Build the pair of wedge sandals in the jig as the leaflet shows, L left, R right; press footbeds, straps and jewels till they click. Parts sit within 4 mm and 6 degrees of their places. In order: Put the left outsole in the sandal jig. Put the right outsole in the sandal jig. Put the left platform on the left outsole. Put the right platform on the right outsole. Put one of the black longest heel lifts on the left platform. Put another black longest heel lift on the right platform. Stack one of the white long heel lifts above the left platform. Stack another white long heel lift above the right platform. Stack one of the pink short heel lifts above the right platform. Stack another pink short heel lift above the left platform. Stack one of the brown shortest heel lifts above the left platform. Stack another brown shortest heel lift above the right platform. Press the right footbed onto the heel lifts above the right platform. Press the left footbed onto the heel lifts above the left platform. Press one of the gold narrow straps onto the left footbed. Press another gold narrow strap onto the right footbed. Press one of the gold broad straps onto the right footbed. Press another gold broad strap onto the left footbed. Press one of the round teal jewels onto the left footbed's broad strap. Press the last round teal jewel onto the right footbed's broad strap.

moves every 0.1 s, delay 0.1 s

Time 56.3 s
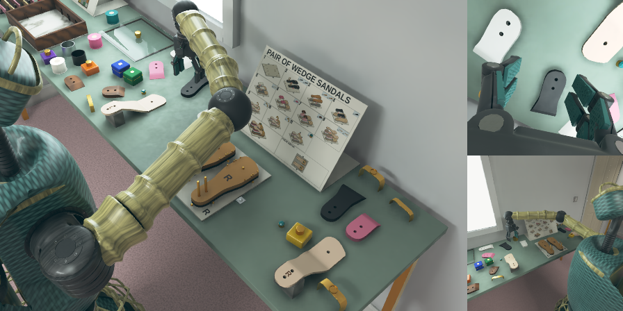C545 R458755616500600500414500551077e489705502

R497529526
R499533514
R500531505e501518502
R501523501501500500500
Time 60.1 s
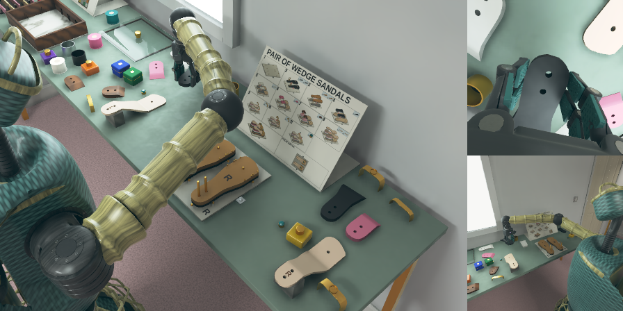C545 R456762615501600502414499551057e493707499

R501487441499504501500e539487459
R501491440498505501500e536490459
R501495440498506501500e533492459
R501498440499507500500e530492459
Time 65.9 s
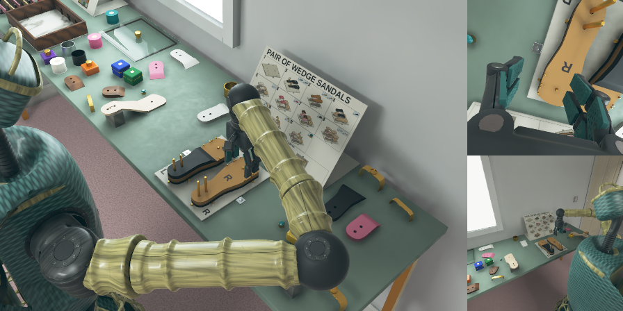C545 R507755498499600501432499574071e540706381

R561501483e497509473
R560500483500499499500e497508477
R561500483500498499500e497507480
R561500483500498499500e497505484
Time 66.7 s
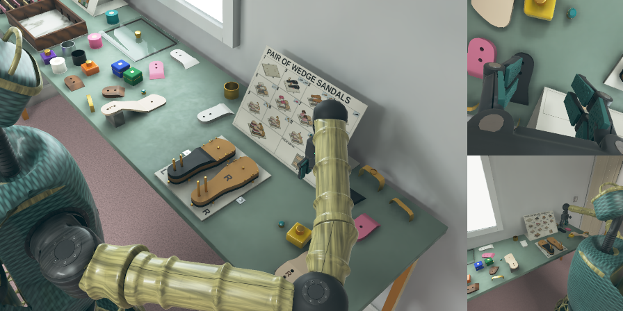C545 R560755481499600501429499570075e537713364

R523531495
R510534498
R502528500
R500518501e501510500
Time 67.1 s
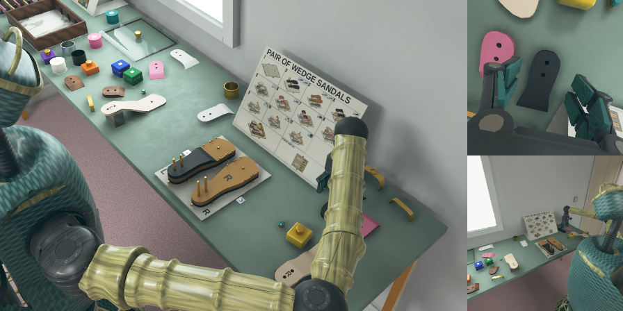C545 R571767478499600500429499570075e537717362

R500508501500500499500e501507501
hold
hold
hold
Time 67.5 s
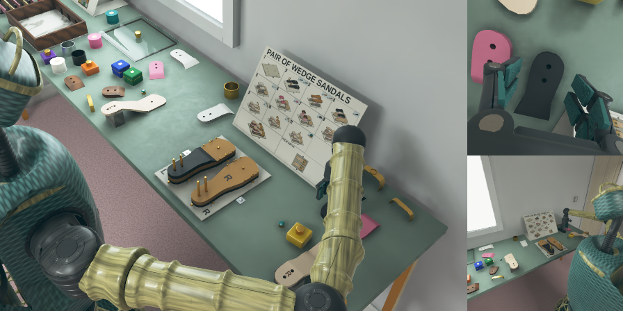C545 R572772478500600500429500570075e537719362

hold
hold
R499499501
hold
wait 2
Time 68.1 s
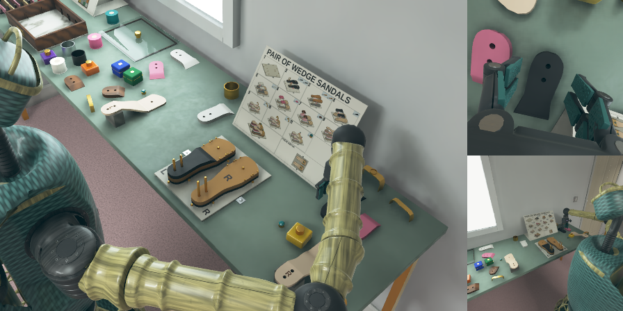C545 R571772478500600500429500570075e537719362

R499505501
R499511501
R500515501
R500516501
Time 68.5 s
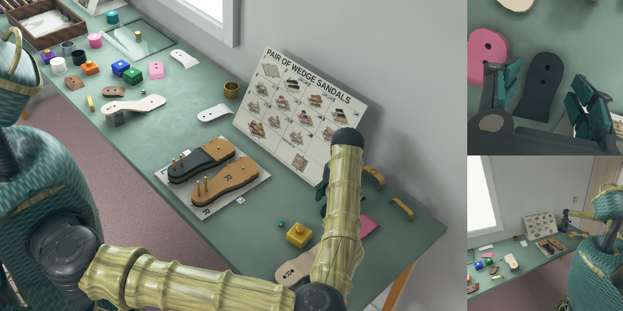C545 R571776479500600500429500570075e538720362

R500514501
R499511500
R499508500
R500507500
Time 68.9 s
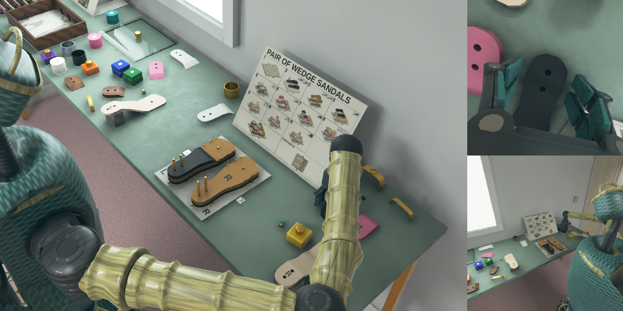C545 R571781479500600500429500570075e538721362

hold
hold
R499499501500500500490
hold
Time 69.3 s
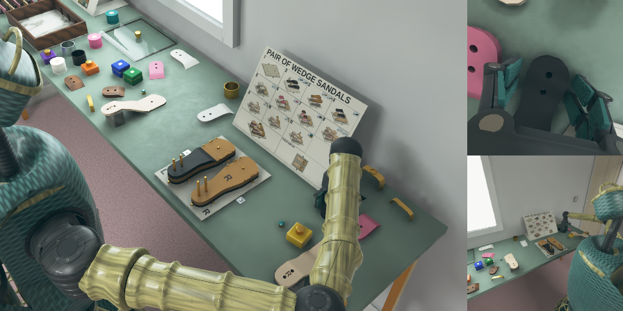C545 R572783479500600500429500570075e538722362

hold
hold
R499499500500500499481
hold
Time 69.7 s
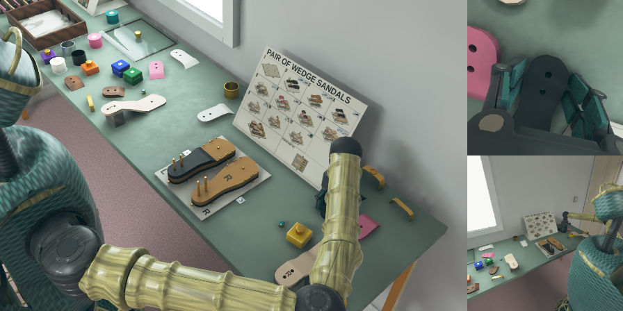C545 R571783479500600500429500570062e538722363

R500499500500500500500
hold
hold
hold
R499491500
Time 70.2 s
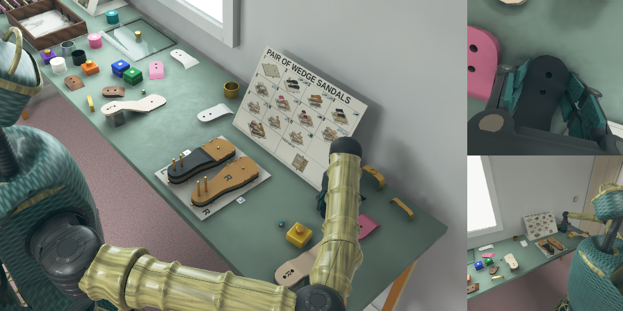C545 R572783479501600500429500570057e538721363

R499481500e499497498
R498466500e499492499
R496455499e499486501
R487447496e497482496
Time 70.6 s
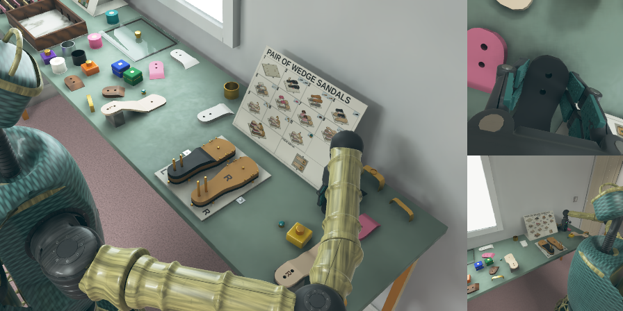C545 R571772478501600501429500570057e537718362

R476450493e496486492
R460468492500501500500e495490488
R445489494e495496486
R438500499499501501500e497498491
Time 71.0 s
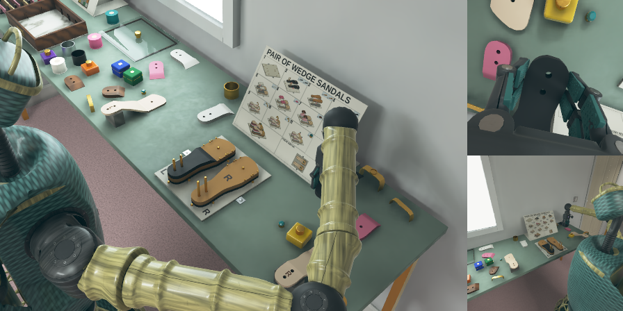C545 R558755476502600501429500571057e535713357

R437500504499502502500e500498500
R436501509500502501500e502497508
R436501510500502501500e503496512
R437501511500502501500
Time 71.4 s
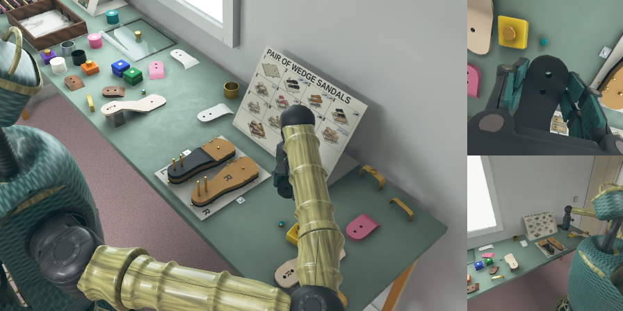C545 R534755478501600501431501572057e535712358

R437501512500502501500
R437501513e505490526
R437500513500502501500e506492530
R440500513e505490534
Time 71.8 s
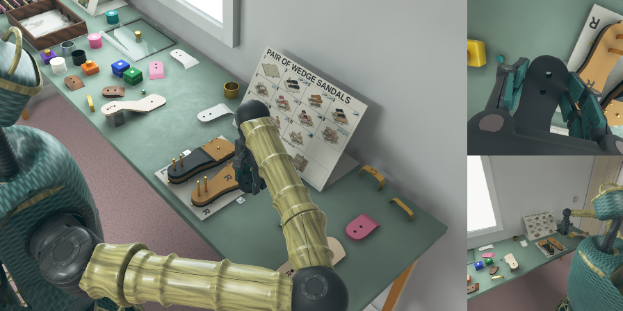C545 R504755484501600501433501574057e538707370

R443501512500501501500e504488536
R451501511e503489534
R461501509e502491528
R473503506500501502500
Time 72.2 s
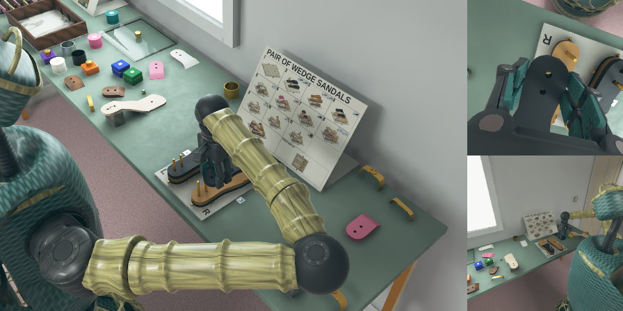C545 R483755488501600500434501576057e539703382

R483504504
R492503502
hold
hold
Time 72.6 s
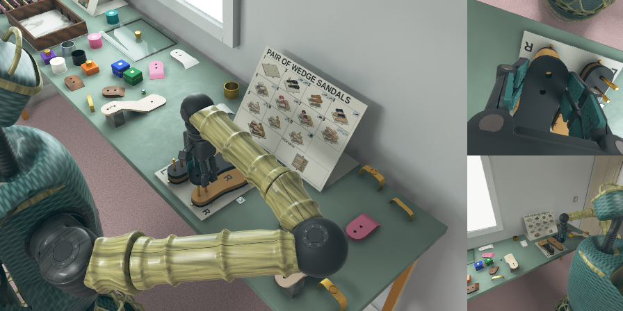C545 R475756490500600500435500576057e539701388

hold
R499502501
R500505501
R500507501
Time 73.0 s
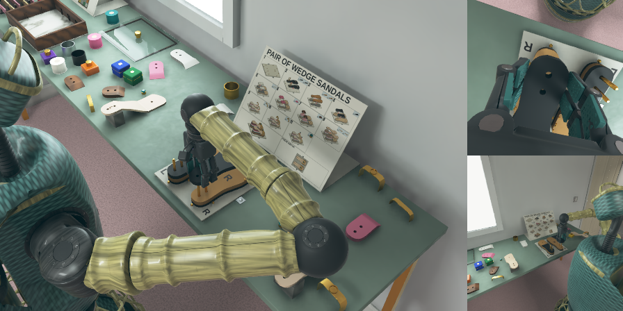C545 R475757490500600500435499576057e539702388

R500508501
R500509500
R500510500e501508502
R500513500
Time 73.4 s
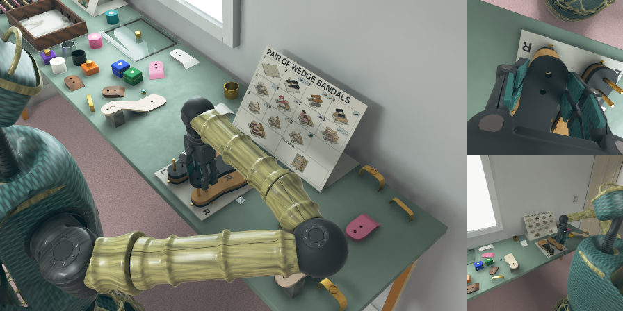C545 R475760490500600500435500576057e540703388

R500517501
R499518501
R499518500e502511502
R500517500
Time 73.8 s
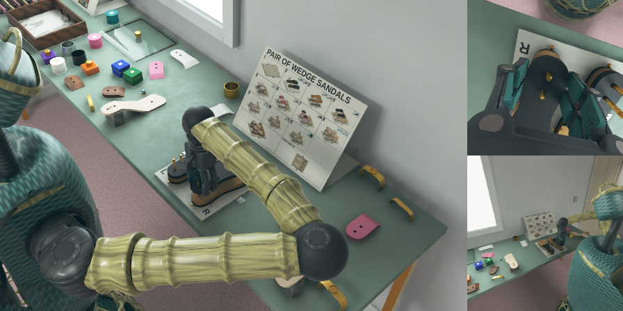C545 R475767491499600500435499576057e541706389

R500514500
R500510500
R500508501
hold
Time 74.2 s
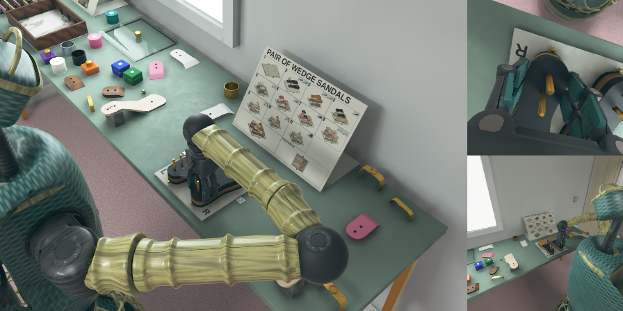C545 R475773490499600500435499576057e541710389

R500501500
hold
hold
R500500500499500500514
hold
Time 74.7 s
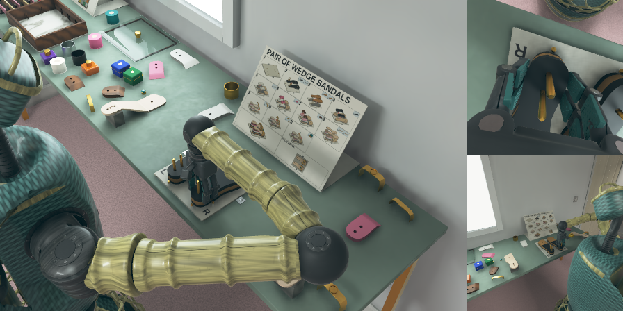C545 R475775490500600500435499576057e541710390

R499500501500500500500
hold
R499495500
R500488500
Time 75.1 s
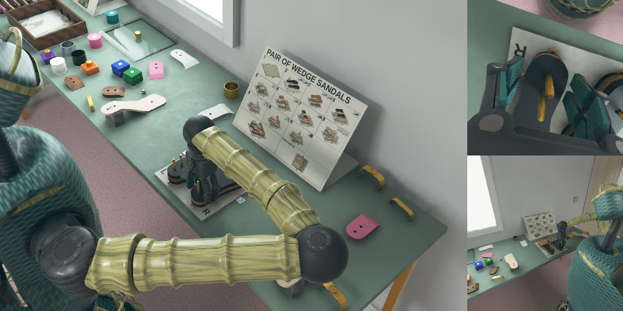C545 R475775491500600500435500576071e541710390

R504479501e498492497
R512470504e498491494
R524470508500506500500e497490492
R537479512500518500500e498493489
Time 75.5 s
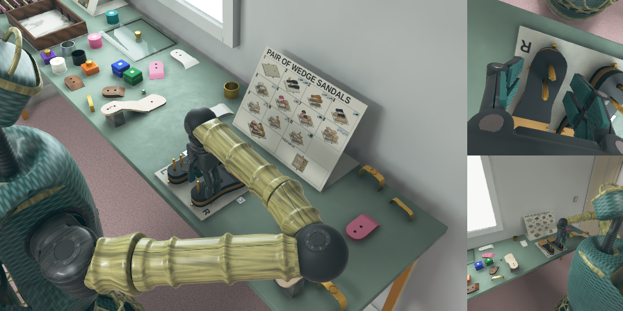C545 R478766491500600500435500576071e541707388

R542489514500526500500e499498491
R541496513500529500500e499499494
R536499511500526499500e499499497
R530499510500520499500e500500498
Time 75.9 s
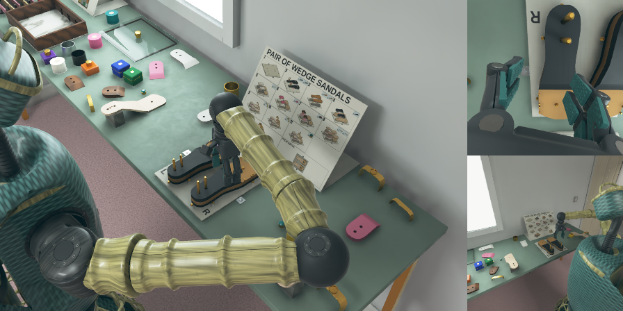C545 R497760497499600500469500595071e540705384

R523501508500513499500
R515504505500506499500
R508504503
R502502501
